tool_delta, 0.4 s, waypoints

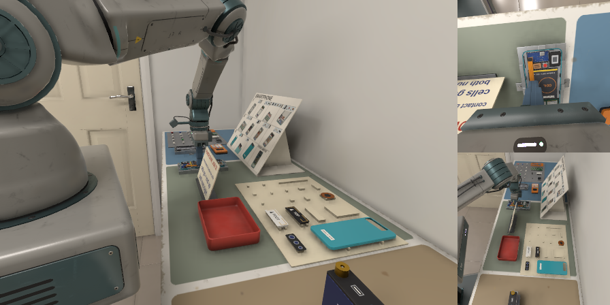R -104 289 837, -1 100 0, -26 0 97, 0. Base. Camera 323, 0 29 96, 100 -1 0

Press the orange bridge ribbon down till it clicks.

R500500515500500500501 B500500500
